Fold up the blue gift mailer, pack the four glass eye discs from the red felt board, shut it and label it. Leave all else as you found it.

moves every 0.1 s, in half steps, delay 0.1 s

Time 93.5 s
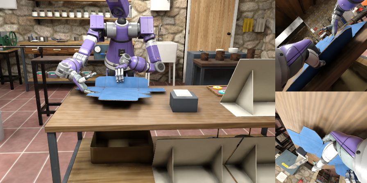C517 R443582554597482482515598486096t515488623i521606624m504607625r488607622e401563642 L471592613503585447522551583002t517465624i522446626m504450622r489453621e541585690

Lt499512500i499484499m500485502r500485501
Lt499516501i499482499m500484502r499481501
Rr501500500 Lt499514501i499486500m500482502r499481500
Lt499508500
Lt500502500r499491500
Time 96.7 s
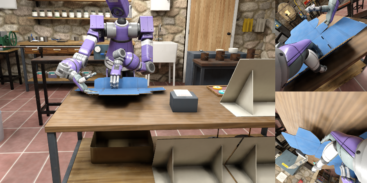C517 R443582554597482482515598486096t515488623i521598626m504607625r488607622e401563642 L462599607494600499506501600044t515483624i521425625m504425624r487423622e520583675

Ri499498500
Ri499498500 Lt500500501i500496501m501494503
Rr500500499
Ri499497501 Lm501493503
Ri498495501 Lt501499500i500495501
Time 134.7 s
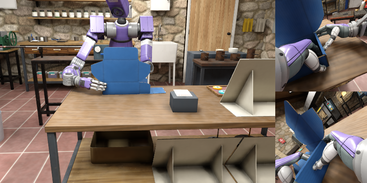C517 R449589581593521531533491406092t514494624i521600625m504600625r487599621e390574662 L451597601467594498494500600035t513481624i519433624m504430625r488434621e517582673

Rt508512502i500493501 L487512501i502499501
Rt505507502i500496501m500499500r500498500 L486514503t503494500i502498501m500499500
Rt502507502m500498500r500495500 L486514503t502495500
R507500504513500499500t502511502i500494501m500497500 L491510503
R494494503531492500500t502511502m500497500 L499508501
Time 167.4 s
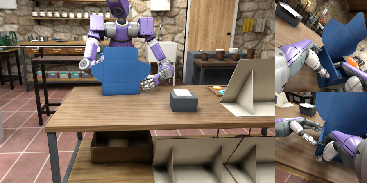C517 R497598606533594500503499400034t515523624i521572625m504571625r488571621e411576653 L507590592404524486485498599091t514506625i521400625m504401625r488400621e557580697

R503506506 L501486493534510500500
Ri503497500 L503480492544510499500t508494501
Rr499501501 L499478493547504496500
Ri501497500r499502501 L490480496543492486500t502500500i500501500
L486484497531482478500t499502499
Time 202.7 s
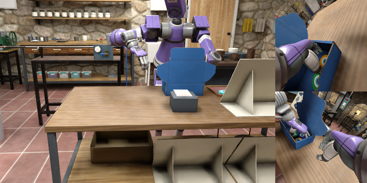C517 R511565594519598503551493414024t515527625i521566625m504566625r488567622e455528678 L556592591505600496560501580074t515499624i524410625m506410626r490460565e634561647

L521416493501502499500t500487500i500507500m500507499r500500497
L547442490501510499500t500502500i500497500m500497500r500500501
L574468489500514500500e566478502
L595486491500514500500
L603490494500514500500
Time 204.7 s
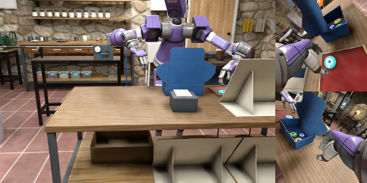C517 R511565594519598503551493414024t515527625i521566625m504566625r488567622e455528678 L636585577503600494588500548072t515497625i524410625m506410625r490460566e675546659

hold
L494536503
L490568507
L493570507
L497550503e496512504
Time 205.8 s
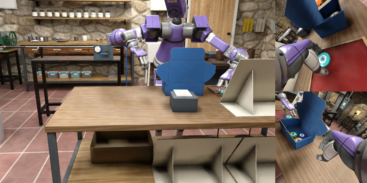C517 R511565594519598503551493414024t515527625i521566625m504566625r488567622e455528678 L634598578503600494588500548069t515496625i524411625m506413625r490460566e674551661

Li500512500m500510500
Lt500492500i500505500m500505500
Lt500501500i500501500m501500500
Lt500496500i500503500m500502500r500500499
Lt501490499i499506500m500505499r500500497
L500502500t501486499i499507500m500506499
L500494500i499507499r500500497
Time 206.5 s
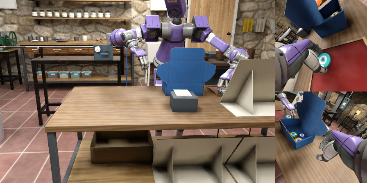C517 R511565594519598503551493414024t515527625i521566625m504566625r488567622e455528678 L634598578503600494588501548053t515488625i524419626m506421625r490459564e674551661

L501478501t501486498i499510499m500508498r500500497
L497444503
L489418508500496500500r500500497
L465418524500492500500t500485498m500507499
L442432541500490500500r500499497
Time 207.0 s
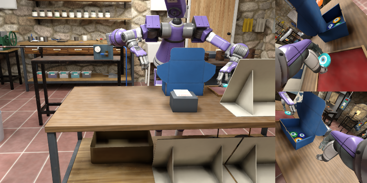C517 R511565594519598503551493414024t515527625i521566625m504566625r488567622e455528678 L631584581504600494586500550052t515488624i524420625m506423625r490459559e677547661

L422446549500490500500
L416458549501490501500
L406464542501490501500t501485498r500499498
L404472531500488500500
L400484504500488500500
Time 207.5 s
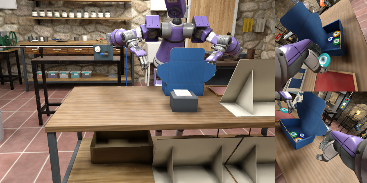C517 R511565594519598503551493414024t515527625i521566625m504566625r488567622e455528678 L608572592504600494581500559052t515488624i524420625m506423625r490458556e674547659

L400496478501488501500
L403510461501488501500
L413522457500490500500
L442546467500492500500e451514478
L479570479
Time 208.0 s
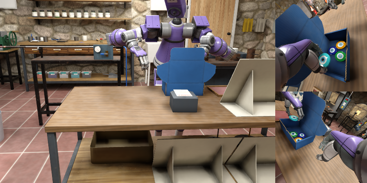C517 R511565594519598503551493414024t515527625i521566625m504566625r488567622e455528678 L585577584505600496575499566052t515488624i524420625m506423625r490458556e656550647

L504586490499498501500
L509590494
L507578499
L506560500
L504534501
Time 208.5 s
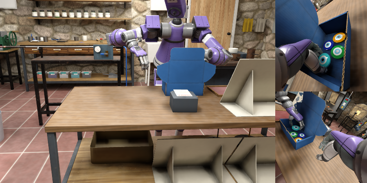C517 R511565594519598503551493414024t515527625i521566625m504566625r488567622e455528678 L586597583504600495574500567052t515488624i524420625m506423625r490458556e655558652

hold
hold
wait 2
Lt502485498i500508499r500499500
Lt501492500i500504500m500504500
Lt499500500i499500500m500501500r500501500
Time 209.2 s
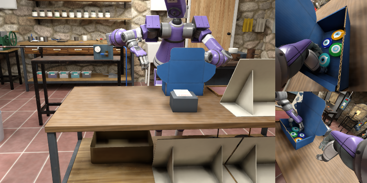C517 R511565594519598503551493414024t515527625i521566625m504566625r488567622e455528678 L587599583504600495574500567052t515488624i524420625m506423625r490457556e655559653

Lt499501500i499499500m500499500r500501500
Lt500501500i500498500m500498500
Lt500502500i500498500m500497500
Lt500503500i500497500m500497500
Lt500509500i500492500m500490500r500501504
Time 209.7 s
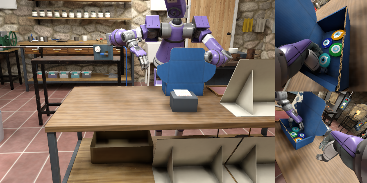C517 R511565594519598503551493414024t515527625i521566625m504566625r488567622e455528678 L587599583504600495574500567057t515490625i524417626m506419626r490458556e655559653

Lt500509500i500494500r500501505
Lt500509500r500501505
Lt500506499m500497499r500501506
Lr500501505
L500498500t500501500r500500504
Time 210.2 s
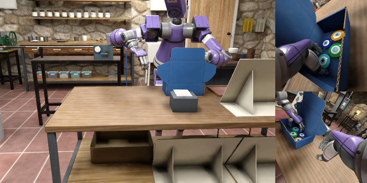C517 R511565594519598503551493414024t515527625i521566625m504566625r488567622e455528678 L587598583504600495574500567073t516498624i524411626m507411625r490460564e655559653

L500480500t500495500i500503500m500503500r500500501
L500448500t500488501i500505500m500506500r500500498
R521500507500504503500 L500426508503496503500t500485500i500507500m500507500r500500497
R562502520501508507500 L497418525510488513500t499502500i500497500m500497501r500500501
R593506529501512510500 L501420544515482521500m500495500e528484506
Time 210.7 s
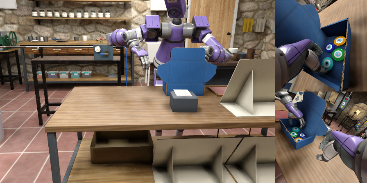C517 R514565595517598503549494413024t515527625i521566625m504566625r488567622e455528678 L586587584503600496573501569055t516487625i524417626m507417625r490460563e656556651

R606506530500514511500 L507426558518478527500
R606508525500514511500 L528440554521474530500
R603510519501514510500 L559458540525472531500
R603512516501516510500 L585470526527472533500
R607514515501516510500e581542417 L605480518522474531500
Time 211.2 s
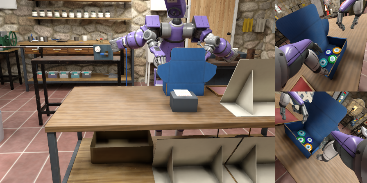C517 R541568602508600502538499407024t515527625i521566625m504566625r488567622e464538665 L594571597476596512554503584070t515496625i524411626m507411625r490460566e667554657

R605520509500514511500e591536419 L612488508518478527500
R602526503500514511500 L612494499517482523500
R579524500500512508500 L588498495514486517500
R540512500 L544500496
hold
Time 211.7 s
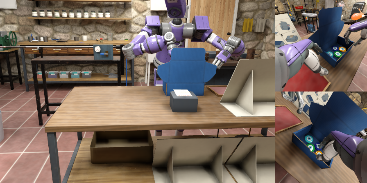C517 R566573603500600502526502403024t515527625i521566625m504566625r488567622e489548644 L619568598453586519539500592070t515496625i524411626m507411625r490460566e683552673

hold
hold
hold
hold
Lt500502500i500497500m500499500r500500501
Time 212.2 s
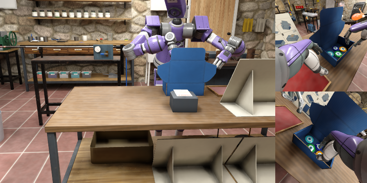C517 R565573603500600502526502404024t515527625i521566625m504566625r488567622e489548645 L619568598454587519539500592070t515496625i524411626m507411625r490460566e683552673

Lt500507500i499492501m499494501r500502513
Lt501512499i498490500m498488501r498490539
Lt501512499i498487498m498486500r497454553
Lt500509498m498489499r496436540
Lt500505499r499446515
Lr501477501
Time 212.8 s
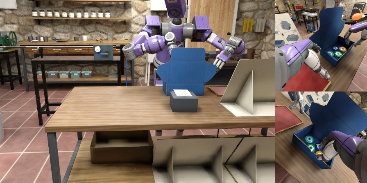C517 R565573603500600502526502404024t515527625i521566625m504566625r488567622e489548645 L619568598454587519539500592096t515510623i522395624m504395625r486410624e683552673

Lm500499500r501490498
hold
R501504499 L503500494500498503500t500498501i499507501m500504500r500500499
R503530500497500500500 L519498465501486516500t500492501i499509501m500509500r500509500
R504556501493500499500 L534496435501472530500t500489501i500508501m500513500r500512500
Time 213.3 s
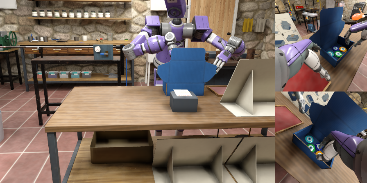C517 R566574603500600502526501404024t515527625i521566625m504566625r488567622e489549645 L619568597452586519537501593096t515511623i521399625m504396625r487396622e682552673

R503566503494500500500 L539500422501466535500t500493501i500506500m500506500r500505500
R501562501 L534502421503464537500i500505500m500505500r500505500
R500554500 L526506421503462537500t500501499
R500544500e496512513 L519508422503462537500t500501499
R500526500e496504507 L510512422501462538500t500498499
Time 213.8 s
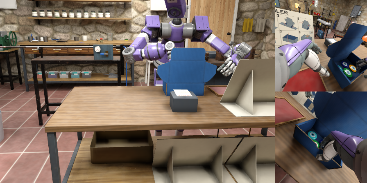C517 R566590603500600499526499404024t515527625i521566625m504566625r488567622e488556651 L627567576424565501505505600081t515503625i521408625m504407625r488407622e676558670

R500508500 L503516424500462537500t500499500i500501500m500501500
L493520425501464535500t500494501i500504500m500502500
L488518431501466533500t500499500i501500500m500501500
L489512455501478521500t500498500i500499500m500499500
R500500500 Lm500499500
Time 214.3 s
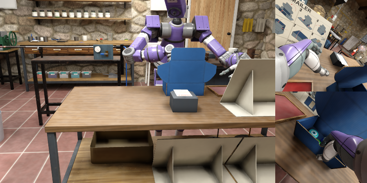C517 R566592603500600499526499404024t515527625i521566625m504566625r488567622e488556651 L625570556411538476474500597075t516499625i521409625m504409625r488407622e664564665

Li500499500
hold
hold
hold
Rt500506499i500495500m500496500r500494500 L492502500
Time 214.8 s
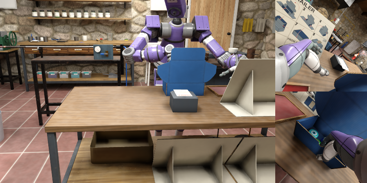C517 R566592603500600499526499404024t515527625i521566625m504566625r488567622e488556651 L625571555411537474472500596076t515499625i521408625m504408625r488407622e664565665

L484504498
Rt500505500i500495500m500496500r500494500 L479504498
Rt500503500i500495500m500496500r500494499 L480504500
Rt500503500i500495500m500496500r500494500 L480506500
R501500501499500499500t500504500i500495500m500495500r500494500 L480506500
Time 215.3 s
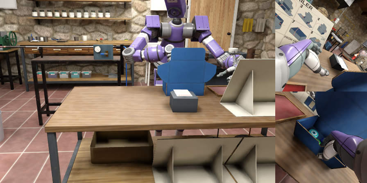C517 R566592603500600499526499404010t515534624i521558625m504560625r488557622e488556651 L621572555411537474472500596076t515499625i521408625m504408625r488407622e662566665

Rt500504500i500495500m500495500r500495500 L480506500500502500500
Rt500504500i500495500m500495500r500495500 L480504500
Rt500504500i500500499m500495500 L480504500
R500502500501500501500t500504500i500500499m500495500 L480504500
R500506497516500502500t500501500i500496499m501500500r500498500 L480506500
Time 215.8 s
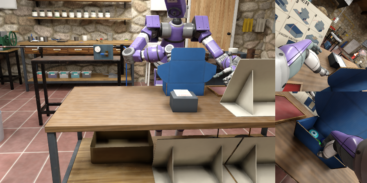C517 R566592603500600498526498404001t516539625i521557625m504553625r488551622e488556651 L615573555411537475473500596076t515499625i521408625m504408625r488407622e660567664

R501510496528500500500t501511496i499489497m501498498r500497500 L482506498
R500510497523500500500t502522490i499483494m501495496
Rt503529485i499480491m500492496 L497502500
Rm500494497
Ri499480491m500493497r500499499
